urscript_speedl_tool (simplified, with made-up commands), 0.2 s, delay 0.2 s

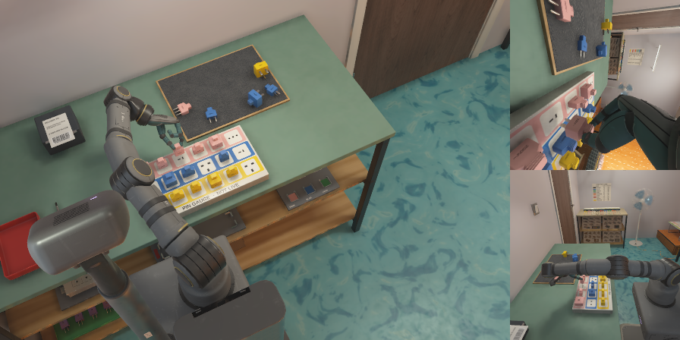R -270 1307 889, 33 70 -63, 89 -1 46, 3, tips 13 27 104, 13 50 105, 5 34 54. Base. Camera 1415, -2 85 52, 100 3 0

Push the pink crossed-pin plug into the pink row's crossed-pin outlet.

speedl(in_tool([0.002, -0.002, 0.001, 0.00, 0.00, 0.00]), a=5)
rq_move(255)
set_thumb([0.000, 0.000, 0.000])
set_index([0.000, 0.000, 0.000])
set_middle([0.000, 0.000, 0.000])
set_base([0.000, 0.000, 0.00])
